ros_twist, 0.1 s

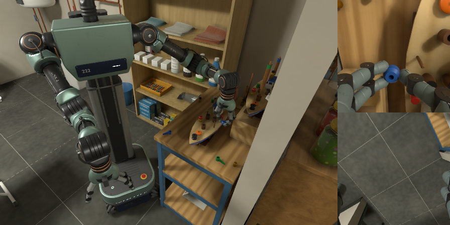R 614 -88 149, 0 0 -100, 0 100 0, 126, tips 0 -75 146, 12 74 147, -12 74 147. L 446 504 139, 2 7 -100, -90 -44 -4, 12, tips 0 14 145, 12 -15 147, -12 -14 146. Base. Camera 1030 -42 785, -73 30 -62, 39 92 0

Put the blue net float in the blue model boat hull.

right_twist: {linear: {x: 0.000, y: 0.000, z: 0.000}, angular: {x: 0.00, y: 0.00, z: 0.00}}
right_gripper: {position: 0.126}
right_thumb: {thumb_x: 0.000, thumb_y: 0.000, thumb_z: 0.000}
right_index: {index_x: 0.000, index_y: 0.000, index_z: 0.000}
right_middle: {middle_x: 0.000, middle_y: 0.000, middle_z: 0.000}
left_twist: {linear: {x: -0.092, y: -0.065, z: 0.034}, angular: {x: 0.01, y: 0.03, z: 0.20}}
left_gripper: {position: 0.000}
left_thumb: {thumb_x: 0.000, thumb_y: 0.000, thumb_z: 0.000}
left_index: {index_x: 0.000, index_y: 0.000, index_z: 0.000}
left_middle: {middle_x: 0.000, middle_y: 0.000, middle_z: 0.000}
cmd_vel: {linear: {x: 0.000, y: 0.000}, angular: {z: 0.00}}
